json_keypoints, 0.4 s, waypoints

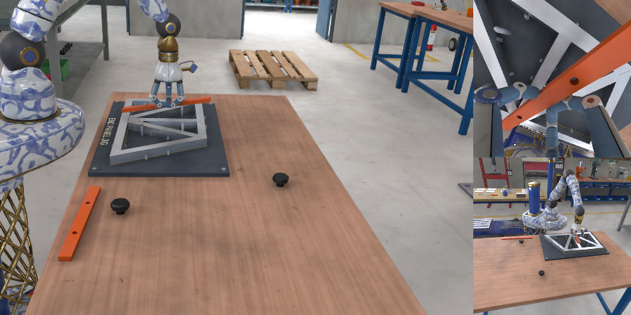R 415 -188 91, 0 -1 -100, -75 -66 0, 18, tips 0 -30 134, -1 7 130, -12 7 129. Base. Camera -687 -1162 604, 76 49 -42, 56 -82 6
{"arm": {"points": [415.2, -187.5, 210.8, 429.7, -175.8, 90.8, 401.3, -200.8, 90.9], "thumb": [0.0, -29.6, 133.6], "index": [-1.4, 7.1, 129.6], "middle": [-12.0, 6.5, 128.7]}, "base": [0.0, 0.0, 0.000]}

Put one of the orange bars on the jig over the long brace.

{"arm": {"points": [463.4, -118.0, 212.5, 472.6, -110.4, 92.6, 455.6, -125.4, 92.5], "thumb": [0.0, -8.4, 119.0], "index": [-18.1, -10.9, 105.5], "middle": [6.7, -3.6, 112.0]}, "base": [-0.1, -0.1, 0.000]}
